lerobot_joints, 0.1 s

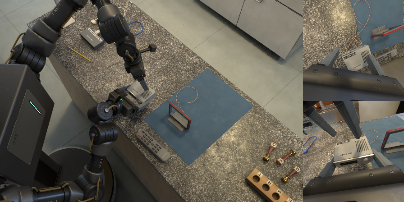R joints 39 -14 -55 105 -33 -74 -126, 471 240 959, 58 67 -47, 76 -65 0, 100. L joints 129 45 -120 124 -66 7 2, 498 293 1005, 27 -6 -96, 24 -96 13, 85. Torso joints 670. Camera 597 -343 1957, -6 49 -87, 100 7 -3
{"right_j1.pos": 39.2, "right_j2.pos": -13.7, "right_j3.pos": -54.5, "right_j4.pos": 105.0, "right_j5.pos": -32.9, "right_j6.pos": -73.7, "right_j7.pos": -125.6, "right_grip.pos": 91, "left_j1.pos": 129.4, "left_j2.pos": 45.1, "left_j3.pos": -120.5, "left_j4.pos": 124.1, "left_j5.pos": -66.4, "left_j6.pos": 7.2, "left_j7.pos": 1.7, "left_grip.pos": 77, "t1.pos": 669.7}

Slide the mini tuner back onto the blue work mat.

{"right_j1.pos": 39.4, "right_j2.pos": -13.5, "right_j3.pos": -54.8, "right_j4.pos": 105.0, "right_j5.pos": -32.5, "right_j6.pos": -73.6, "right_j7.pos": -125.5, "right_grip.pos": 82, "left_j1.pos": 129.8, "left_j2.pos": 47.4, "left_j3.pos": -120.4, "left_j4.pos": 127.3, "left_j5.pos": -63.7, "left_j6.pos": 3.2, "left_j7.pos": -7.2, "left_grip.pos": 77, "t1.pos": 669.9}
